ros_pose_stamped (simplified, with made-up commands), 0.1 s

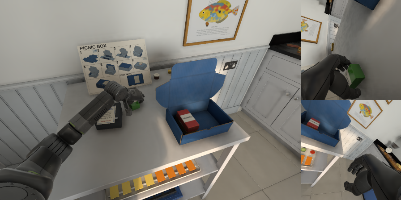R 416 -262 1002, 20 6 -98, 93 30 21, 29, tips 15 25 124, 21 69 125, 4 69 125, -12 69 122, -27 72 109. L 588 409 883, 27 43 -86, -85 53 0, 67, tips 15 -6 124, 21 -88 126, 4 -87 126, -12 -88 121, -27 -86 110. Base. Head 27 37. Camera 88 39 1399, 69 36 -63, 45 -89 -2
right_pose: {position: {x: 0.4159, y: -0.2616, z: 1.0019}, orientation: {x: 0.585, y: 0.804, z: 0.084, w: 0.062}}
right_gripper: {position: 0.0293}
right_thumb: {thumb_x: 0.0147, thumb_y: 0.0246, thumb_z: 0.1245}
right_index: {index_x: 0.0212, index_y: 0.0689, index_z: 0.1254}
right_middle: {middle_x: 0.0038, middle_y: 0.0690, middle_z: 0.1248}
right_ring: {ring_x: -0.0121, ring_y: 0.0694, ring_z: 0.1218}
right_little: {little_x: -0.0272, little_y: 0.0720, little_z: 0.1091}
left_pose: {position: {x: 0.5876, y: 0.4092, z: 0.8827}, orientation: {x: -0.466, y: 0.845, z: 0.125, w: 0.230}}
left_gripper: {position: 0.0670}
left_thumb: {thumb_x: 0.0151, thumb_y: -0.0057, thumb_z: 0.1244}
left_index: {index_x: 0.0208, index_y: -0.0881, index_z: 0.1256}
left_middle: {middle_x: 0.0038, middle_y: -0.0875, middle_z: 0.1255}
left_ring: {ring_x: -0.0125, ring_y: -0.0880, ring_z: 0.1214}
left_little: {little_x: -0.0269, little_y: -0.0859, little_z: 0.1101}
base: {forward: 0.0000, left: 0.0000, turn_left: 0.000}
head: {pan: 0.469, tilt: 0.643}

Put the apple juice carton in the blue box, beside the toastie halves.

right_pose: {position: {x: 0.4159, y: -0.2616, z: 1.0019}, orientation: {x: 0.585, y: 0.804, z: 0.085, w: 0.063}}
right_gripper: {position: 0.0295}
right_thumb: {thumb_x: 0.0142, thumb_y: 0.0251, thumb_z: 0.1241}
right_index: {index_x: 0.0212, index_y: 0.0684, index_z: 0.1256}
right_little: {little_x: -0.0272, little_y: 0.0721, little_z: 0.1091}
left_pose: {position: {x: 0.5875, y: 0.4091, z: 0.8826}, orientation: {x: -0.466, y: 0.845, z: 0.126, w: 0.230}}
left_gripper: {position: 0.0599}
left_thumb: {thumb_x: 0.0151, thumb_y: -0.0097, thumb_z: 0.1244}
left_index: {index_x: 0.0208, index_y: -0.0841, index_z: 0.1256}
left_middle: {middle_x: 0.0038, middle_y: -0.0825, middle_z: 0.1255}
left_ring: {ring_x: -0.0125, ring_y: -0.0830, ring_z: 0.1214}
left_little: {little_x: -0.0273, little_y: -0.0855, little_z: 0.1088}
base: {forward: 0.0001, left: -0.0001, turn_left: 0.000}
head: {pan: 0.467, tilt: 0.644}
